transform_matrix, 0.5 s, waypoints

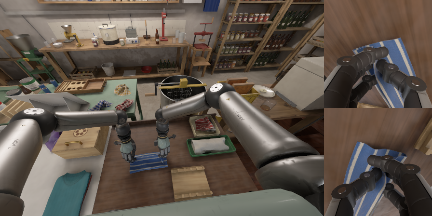R 404 -41 47, -37 4 -93, -84 -44 32, 0, tips 0 -3 144, 23 -5 143, 0 14 149, -23 -4 143. L 397 158 50, -38 -5 -92, 84 -44 -32, 0, tips 0 6 145, 23 5 144, 0 -11 149, -23 4 144. Base. Camera 136 -8 777, 68 -8 -73, -11 -99 0
right matrix: 0.395 -0.840 -0.372 0.404 -0.897 -0.440 0.042 -0.041 -0.199 0.317 -0.927 0.047; gripper: 0.000; thumb: 0.000 -0.003 0.144; index: 0.023 -0.005 0.143; middle: 0.000 0.014 0.149; ring: -0.023 -0.004 0.143
left matrix: 0.393 0.838 -0.380 0.397 0.894 -0.444 -0.055 0.158 -0.214 -0.318 -0.924 0.050; gripper: 0.000; thumb: 0.000 0.006 0.145; index: 0.023 0.005 0.144; middle: 0.000 -0.011 0.149; ring: -0.023 0.004 0.144
base: 0.000 0.000 0.000

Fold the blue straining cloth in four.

right matrix: 0.413 -0.852 -0.322 0.385 -0.894 -0.446 0.031 -0.041 -0.171 0.275 -0.946 0.066; thumb: 0.000 0.013 0.135; middle: 0.000 -0.004 0.142; ring: -0.023 -0.005 0.142
left matrix: 0.402 0.853 -0.333 0.378 0.895 -0.443 -0.054 0.159 -0.194 -0.276 -0.941 0.070; thumb: 0.000 -0.007 0.138; index: 0.023 0.006 0.143; middle: 0.000 0.005 0.143; ring: -0.023 0.005 0.143
